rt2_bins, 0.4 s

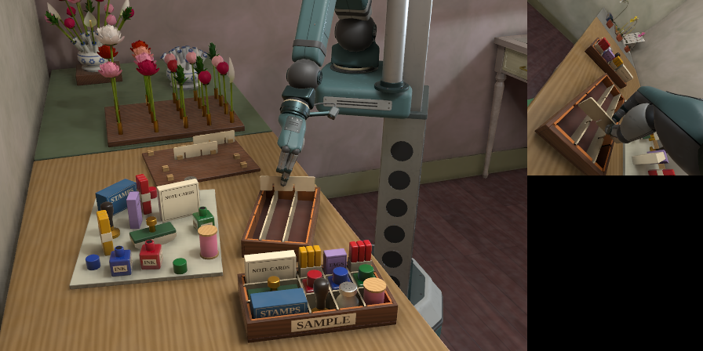R 133 577 80, 20 14 -97, -11 99 12, 0, tips 15 41 123, 16 54 125, 6 45 63. Base. Camera -133 1672 637, 25 -86 -44, -96 -26 -2

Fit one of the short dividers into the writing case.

0 128 127 123 127 141 114 255 128 128 128 128 128 128 128 128 128 128 128 128
